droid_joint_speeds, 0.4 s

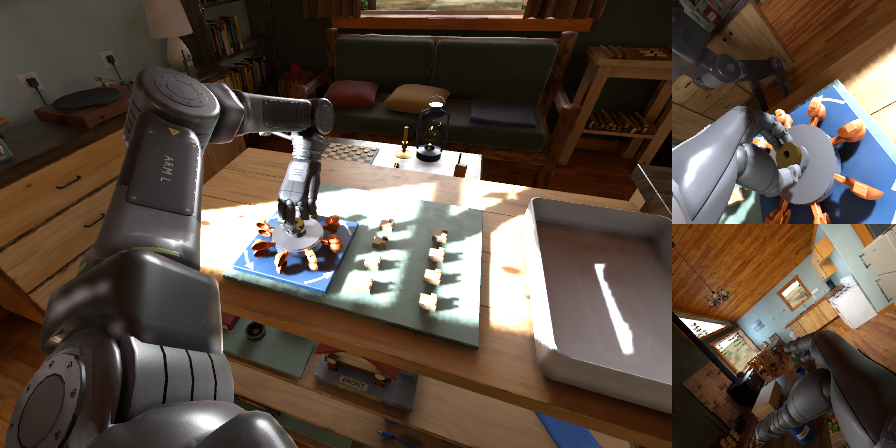R joints 30 133 23 130 -118 77 -21, 364 -353 601, 100 3 -9, 5 -97 23, 96, tips 15 -12 123, 21 106 124, 4 106 125, -13 107 122, -28 104 102. L joints -56 119 30 62 132 -104 -161, 360 543 86, 0 0 -100, 85 53 0, 26, tips 18 -29 124, 24 -71 125, 6 -69 125, -10 -43 55, -22 -42 50. Torso joints 271. Base. Head 49 38. Camera 77 66 531, 49 59 -64, 75 -66 -4

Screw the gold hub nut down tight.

[0.00, 0.00, 0.00, 0.00, 0.00, 0.00, 0.00, 0.00, 0.000, 0.000, 0.000, 0.000, 0.000, 0.000, 0.000, 0.000, 0.000, 0.000, 0.000, 0.000, 0.000, 0.000, 0.000, 0.01, 0.02, 0.00, 0.07, -0.12, -0.02, -0.19, 0.88, -0.004, 0.000, 0.000, 0.000, 0.000, 0.000, 0.000, 0.000, 0.000, 0.000, 0.000, 0.000, 0.000, 0.000, 0.000, 0.000, 0.000, 0.000, 0.000, 0.00, 0.00]
